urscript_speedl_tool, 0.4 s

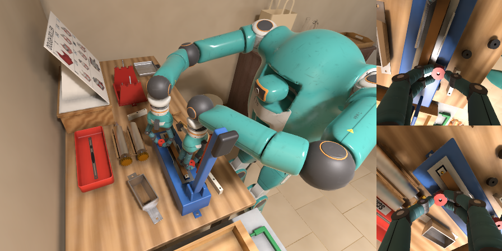R -65 559 519, 0 100 1, 98 0 -18, 16, tips 0 -17 145, 12 16 146, -12 16 145. L 53 559 427, -1 100 0, 75 1 66, 16, tips 0 17 145, 12 -18 146, -12 -15 146. Base. Camera 654, 5 67 74, 100 -7 0

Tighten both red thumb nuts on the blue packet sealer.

speedl(in_tool([0.003, -0.002, 0.000, 0.00, -0.01, 1.95]), a=5) # right
rq_move(253) # right
set_thumb([0.000, 0.000, 0.000]) # right
set_index([0.000, 0.000, 0.000]) # right
set_middle([0.000, 0.000, 0.000]) # right
speedl(in_tool([-0.001, -0.004, 0.001, 0.01, 0.00, 2.00]), a=5) # left
rq_move(253) # left
set_thumb([0.000, -0.008, -0.005]) # left
set_index([0.000, 0.007, -0.007]) # left
set_middle([0.000, 0.002, 0.000]) # left
set_base([0.000, 0.000, 0.000])
